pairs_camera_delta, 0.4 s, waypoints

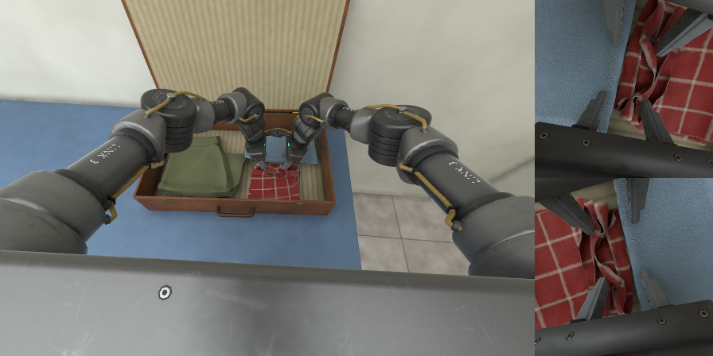R 70 -67 854, -27 45 85, 3 -88 47, 48. L -15 -71 856, 17 47 86, -3 88 -48, 50. Base. Head 3 60. Camera 754, 0 -50 -87

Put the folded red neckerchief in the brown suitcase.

R: position x=-1 y=-2 z=+2 grip=+4 | L: position x=+0 y=-2 z=+1 rotation rx=+0.0 ry=-0.1 rz=-0.1 | base forward=+0 left=+0 turn_left=+0.1
